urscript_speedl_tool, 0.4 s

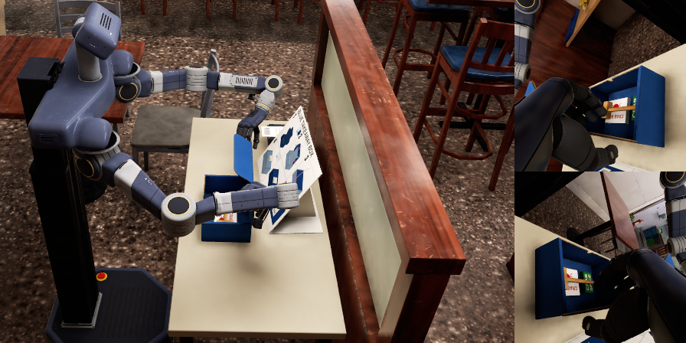R 56 1173 1322, 6 91 41, -84 -18 52, 40, tips 15 20 124, 21 74 125, 4 75 125, -12 75 122, -27 77 109. L 46 1174 1666, 8 91 -40, 80 18 57, 40, tips 15 -19 125, 21 -74 126, 4 -75 125, -12 -75 122, -28 -77 109. Base. Camera 1362, 4 61 79, 100 -7 0

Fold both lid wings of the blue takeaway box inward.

speedl(in_tool([0.015, 0.048, 0.009, -0.01, -0.15, 0.84]), a=5) # right
rq_move(150) # right
set_thumb([0.000, 0.000, 0.000]) # right
set_index([0.000, 0.000, 0.000]) # right
set_middle([0.000, 0.000, 0.000]) # right
set_ring([0.000, 0.000, 0.000]) # right
set_little([0.000, 0.000, 0.000]) # right
speedl(in_tool([0.015, -0.049, 0.009, 0.03, -0.13, -0.85]), a=5) # left
rq_move(149) # left
set_thumb([0.000, 0.000, 0.000]) # left
set_index([0.000, 0.000, 0.000]) # left
set_middle([0.000, 0.000, 0.000]) # left
set_ring([0.000, 0.000, 0.000]) # left
set_little([0.000, 0.000, 0.000]) # left
set_base([0.000, 0.000, 0.000])
